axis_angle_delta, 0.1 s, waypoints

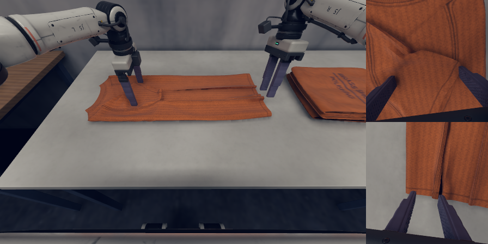R 563 -307 67, -25 0 -97, 97 1 -25, 44. L 616 190 21, 4 0 -100, 100 0 4, 127. Base. Head 0 52. Camera 145 0 409, 62 0 -78, 0 -100 0

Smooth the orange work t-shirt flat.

right position: 0.0 0.0 -0.1; rotation: 0.07 0.36 -0.93 0.5
left position: 0.3 0.0 -0.2; rotation: 0.55 -0.83 0.09 0.2; gripper: 12.4
base: 0.0 0.0 0.0
head: -0.8 0.0
